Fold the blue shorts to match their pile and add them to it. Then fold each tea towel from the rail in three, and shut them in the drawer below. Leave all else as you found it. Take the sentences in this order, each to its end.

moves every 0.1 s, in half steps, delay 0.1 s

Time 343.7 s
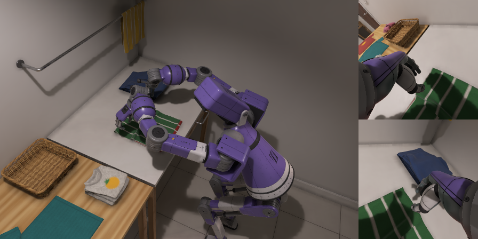C543 R467774588491598485487514598035t515522624i521572625m504572625r487572622e546735591 L440775532506598516584486552035t515478624i521428625m504428626r487428622e487735467

R484500500515476494500e493488491 L490498513487526508500e507488509
R486500502513476496500t500499500m500501500 L490500511487524508500t500502500i500499500m500499500
R486498500513474496500 L490498511489524508500
R486502500513474494500t500499500i500501500r500501500 L492502513489526506500m500499500r500499500
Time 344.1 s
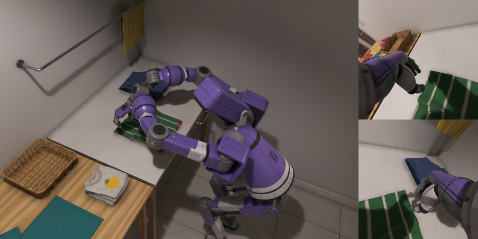C543 R464774588497600494468504595037t515521624i521573625m504573625r487573622e545733590 L438774534502600505594496534037t515479624i521427625m504427626r487427622e488733469

R483500493511472496500 L493502517489528504500
R481504491509470497500 L495504519491528505500i500499500
R481506491509470497500 L495506517491528505500
R483508493509472497500t500499500m500501500 L493508517493528505500
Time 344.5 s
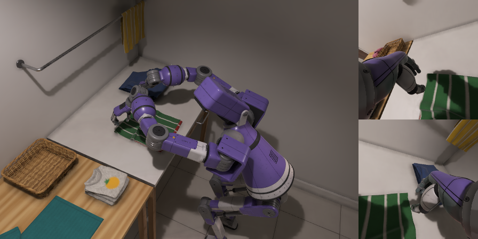C543 R461774589499600496449502586038t515520624i521574626m504573625r487574622e546734591 L435774536501600503599498514038t515480624i521426625m504426626r487426622e487734467

R485510496508472499500 L493512517493528503500
R485512496506472499500 L494514515493528503500r500499500
R484514498504472499500 L492514513495528503500
R484516500504472499500i500501500r500501500 L490516511498528502500t500501501m500499500
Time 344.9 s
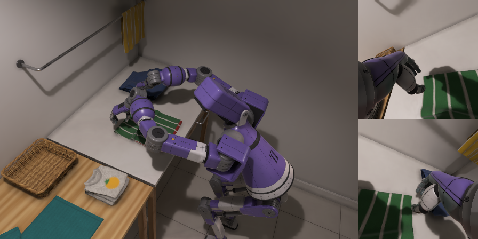C543 R457777588500600499431500573040t515520624i521574626m504574625r487574622e547736592 L434777539500600501600500492039t515480624i521426625m504426626r487425622e487736466

R486518502502472500500e505504507 L490518511500528500500
R486518502500470500500t500499500e507508507 L490518513500528500500t500501500i500499500e497510495
R486518502500470500500 L490518513500528502500e499506494
R484520500500470500500m500501500 L490520513500530502500
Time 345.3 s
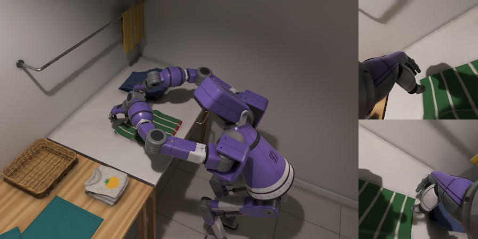C543 R454780588500600500419500559040t515519624i521575626m504574625r487575622e548737593 L432780541500600500597500474040t515481625i521426625m504425626r487425622e486738465

R486520500500474502500 L490522511500528500500
R486520500500476502500 L491520509502526500500
R488518500500478500500 L495516509502522500500
R490514498500482500500 L495514505500516500500
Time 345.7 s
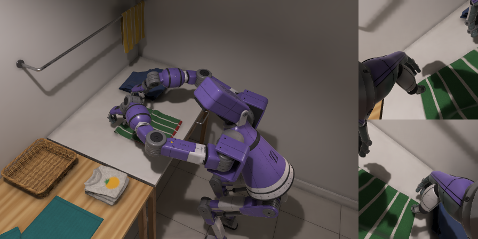C543 R451785588500600500408500539041t515519624i521575626m504575625r487575622e547742594 L430785544499600500588501453041t514481624i521425626m504425626r487425622e486742465

R494510499500488500500 L495510505500512500500
R496508499500490500500 L497508504500510500500
hold
hold
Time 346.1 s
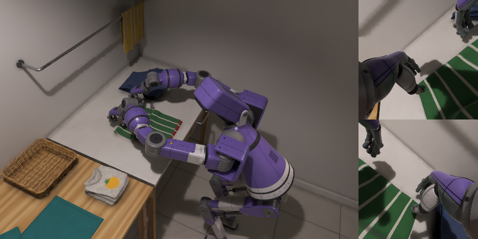C543 R450787588500600501405500531041t515519624i521575626m504575625r487575622e547743594 L429787545499600500584500445041t514481624i521425626m504425626r487425622e486743465

hold
R500504500 L500504502500500498500
R500508500498500500500 L500508502
R500514500 L500514500
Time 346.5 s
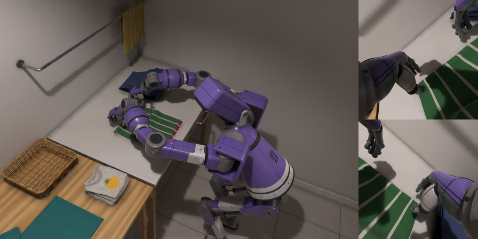C543 R450788588500600500405500530041t515519624i521575626m504575625r487575622e547744594 L429788545500600500584500445041t514481624i521425626m504425626r487425622e486744465

R502516500498500498500 L500516498498500498500
R502518500 L500518498
R500518500498500498500 L502518500
R500520500 L502520500498500498500
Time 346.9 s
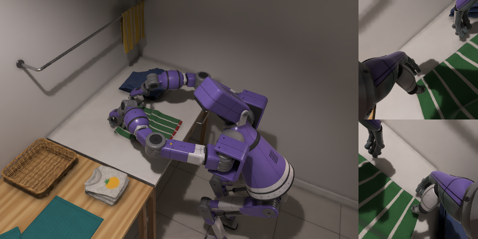C543 R450791588502600499405502530041t515519624i521575626m504575625r487575622e547746593 L429791545501600499584498445041t514481624i521425626m504425626r487425622e486745466

R500518498498498498500 L500518500
R500514500 L500514500500500498500
R500510500 L500510500500500498500
hold
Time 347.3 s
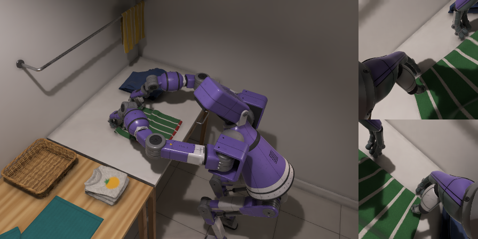C543 R450794588503600498405503530041t515519624i521575626m504575625r487575622e547747593 L430794545503600499584497445041t514481624i521425626m504425626r487425622e486747466

R500502500
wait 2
R500502500 L500502500
R500504500 L500504500
R500506500 L500506500
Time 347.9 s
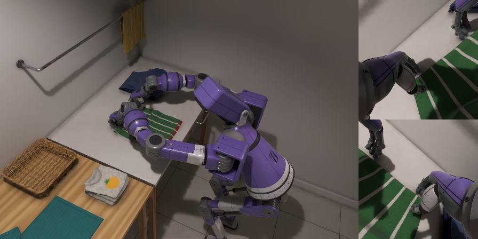C543 R450795588503600498405503530041t515519624i521575626m504575625r487575622e547748593 L430795545503600499584496445041t514481624i521425626m504425626r487425622e486747466

R500506500 L500506500
R502506500 L500506500
R502506500 L500506500
R500506500 L500506500
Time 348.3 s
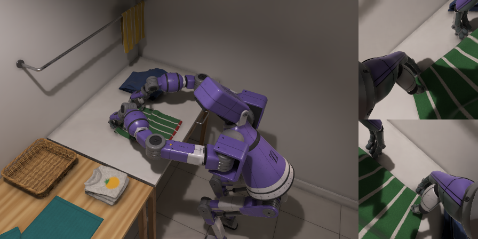C543 R450796588503600498405503530041t515519624i521575626m504575625r487575622e547748593 L430796545503600499584496445041t514481624i521425626m504425626r487425622e486748466

R500506500 L500506500
R500506500 L500506500
R500506500 L500506500
R500506500 L500508498
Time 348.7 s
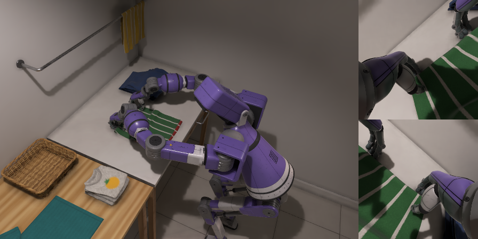C543 R450797588502600498405503530041t515519624i521574625m504575625r487575622e547749593 L430797545503600499584497445041t514481624i521425625m504425625r487425622e486748466

R500508500 Lm500499500
Rt500503500i500498500m500499500r500495500 L502508498t501497500i500502500m500501500r500505500
R502508498t501507499i500496499m500498499r500494500 Lt501493499i500504499m500503499r500506500
Rt501515497i499492498m500496499 L502508498t501485497i500509498m500505499
